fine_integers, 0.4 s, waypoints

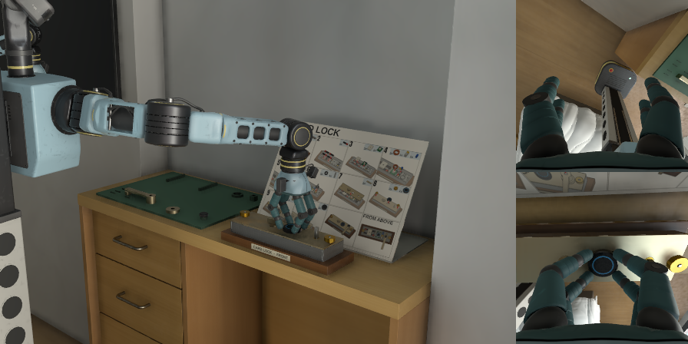R 301 -657 73, 0 0 -100, -11 -99 0, 26, tips 19 -20 130, 19 23 131, -19 23 131, -19 -21 131. L 299 300 257, 0 0 -100, 39 -92 0, 112, tips 19 66 131, 19 -66 131, -19 -66 131, -19 66 131. Base. Camera -931 -1423 613, 79 55 -27, 58 -82 0
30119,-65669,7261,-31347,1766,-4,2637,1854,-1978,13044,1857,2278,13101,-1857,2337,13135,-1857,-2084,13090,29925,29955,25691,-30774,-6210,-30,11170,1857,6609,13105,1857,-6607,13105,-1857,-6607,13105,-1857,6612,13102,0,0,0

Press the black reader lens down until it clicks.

30120,-65640,7568,-31399,1768,-89,1779,1853,-1702,13016,1857,1689,12959,-1857,1635,12994,-1857,-1678,12995,29880,30103,25649,-30809,-6045,93,11170,1857,6610,13104,1857,-6607,13105,-1857,-6607,13105,-1857,6613,13102,-7,-14,-5
